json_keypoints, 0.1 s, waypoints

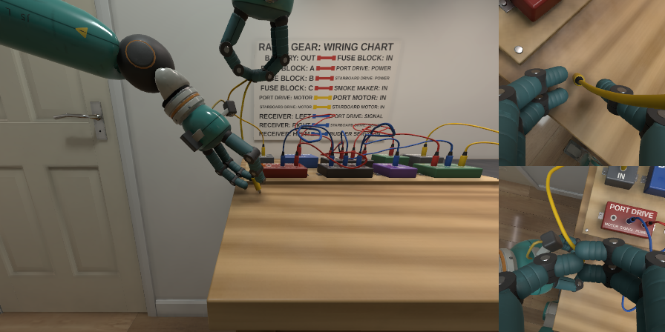R 518 -5 209, 39 14 -91, 27 -96 -3, 0, tips 0 -8 129, 12 3 130, -12 3 130. L 490 -2 36, 14 -64 -76, -75 -57 34, 26, tips 0 22 146, 12 -21 146, -12 -21 146. Base. Head 0 13. Camera 190 0 124, 98 0 -22, 0 -100 0
{"right": {"points": [470.9, -21.2, 317.8, 515.5, 4.9, 209.1, 520.9, -14.3, 208.5], "thumb": [0.0, -7.5, 129.3], "index": [11.5, 2.9, 129.9], "middle": [-11.5, 3.2, 130.4]}, "left": {"points": [473.5, 74.5, 126.8, 473.2, -15.1, 43.7, 507.6, 10.9, 28.2], "thumb": [0.0, 22.1, 145.6], "index": [11.5, -21.1, 146.5], "middle": [-11.5, -20.6, 146.4]}, "base": [0.0, 0.0, 0.000], "head": [0.000, 0.219]}

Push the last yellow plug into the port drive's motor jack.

{"right": {"points": [471.2, -20.9, 317.7, 515.7, 5.2, 208.9, 521.2, -14.0, 208.4], "thumb": [0.0, -3.5, 126.7], "index": [11.5, 0.6, 128.7], "middle": [-11.5, -0.6, 128.9]}, "left": {"points": [473.5, 72.0, 122.1, 474.0, -17.1, 38.6, 508.1, 9.1, 23.3], "thumb": [0.0, 21.8, 145.6], "index": [11.5, -21.2, 146.4], "middle": [-11.5, -20.7, 146.4]}, "base": [0.0, -0.4, 0.000], "head": [-0.006, 0.217]}
